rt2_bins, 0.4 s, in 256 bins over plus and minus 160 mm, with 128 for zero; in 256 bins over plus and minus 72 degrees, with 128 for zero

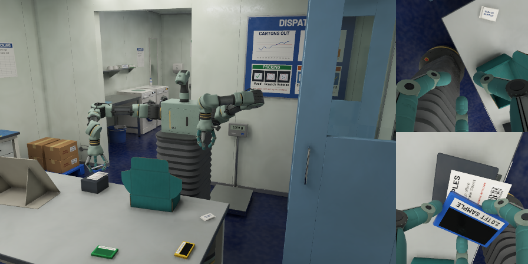R 465 -396 938, 0 -1 -100, -95 30 0, 62, tips 0 -38 146, 34 20 146, -34 20 146. L 392 263 1135, 0 0 -100, 100 9 0, 37, tips 0 27 147, 22 -13 147, -23 -14 147. Base. Camera 1833 710 1619, -91 -31 -26, -32 95 1

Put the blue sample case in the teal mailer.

0 135 203 127 127 128 101 170 128 128 128 128 128 128 128 128 128 128 128 128 128 128 128 190 128 128 128 128 128 128 128 128 128 128 128 128
